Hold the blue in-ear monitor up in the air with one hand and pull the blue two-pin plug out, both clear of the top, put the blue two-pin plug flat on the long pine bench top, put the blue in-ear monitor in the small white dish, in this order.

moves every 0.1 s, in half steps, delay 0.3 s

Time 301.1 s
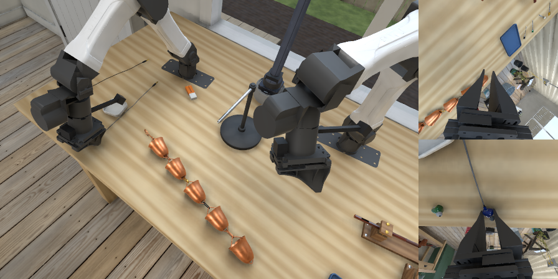C555 R424662363483598491591511459021 L564621310519587455501454411016

R497502495 L486488510490522491500
R503474499497494497500 L486488510489522490500
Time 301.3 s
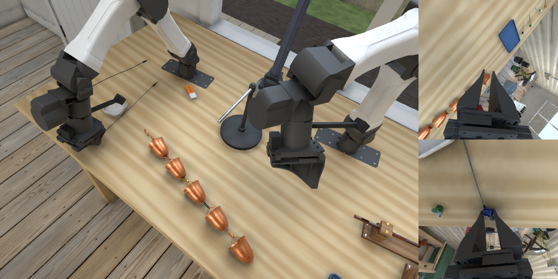C555 R424662363483598490591511459021 L563621311519585451493451413016

R510442501490490491500 L487488508489524490500
R522422497482484484500 L489488509490524491500
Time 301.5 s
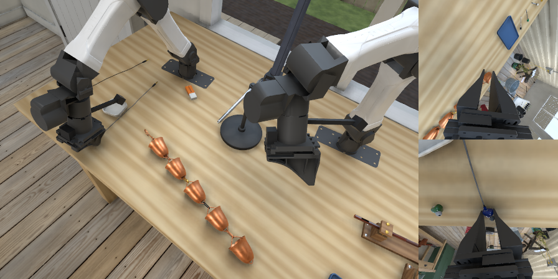C555 R424662363483598490591511459021 L562620312518583448485450415016

R529416495477478482500 L489486509490522492500
R539420492475474479500 L489488509488522492500
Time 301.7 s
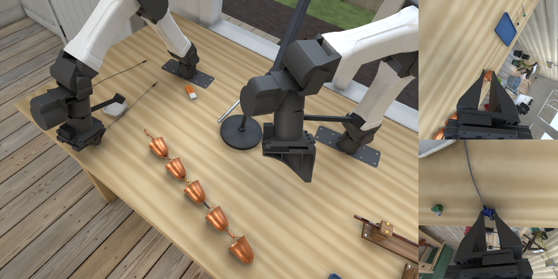C555 R425660363487599489592507462021 L560620313517581444476448418016

R550430489476474477500 L487488508488524492500
R566442492477474475500 L487490508490524491500
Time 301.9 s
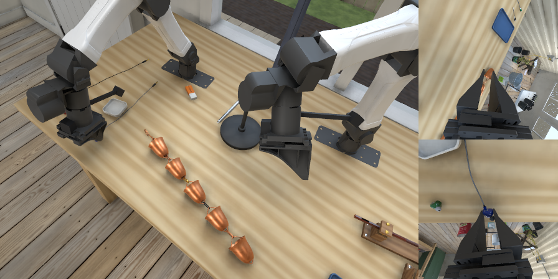C555 R429654363496598482595498468021 L559619314515579441469447421016

R581450497479472474500 L489488509490522491500
R594456502479472474500 L489488509489522490500
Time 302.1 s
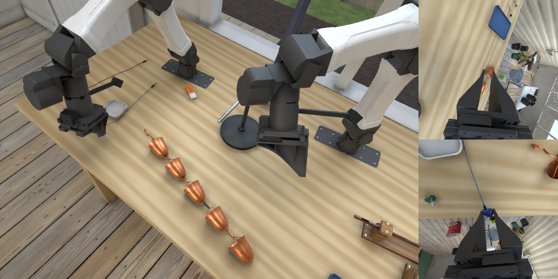C555 R432649362503597477596491475021 L558619314514577438463446424016

R604460503480470472500 L489490509488524492500
R607462508480470472500 L488490511488524492500
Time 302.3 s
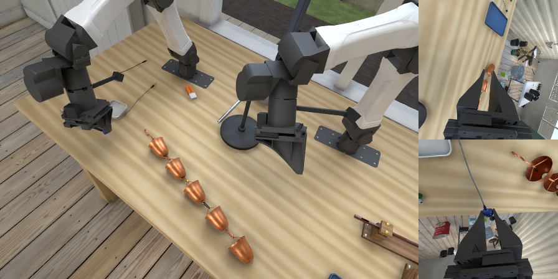C555 R440644361516594469597479487021 L556618315511575435453446430016

R601462506480472472500 L490488511490522492500
R600464504482472473500 L488488511490522491500
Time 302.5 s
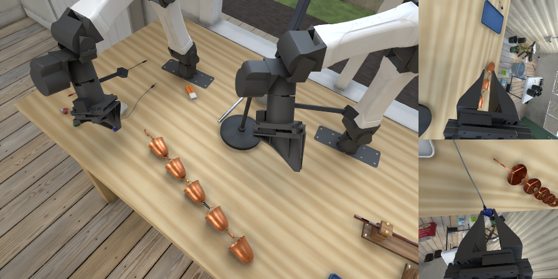C555 R450640361527589465595470498021 L555618316509573432446446435016

R596468496481472475500 L488490511489522490500
R595470485479472474500 L488492511488522492500
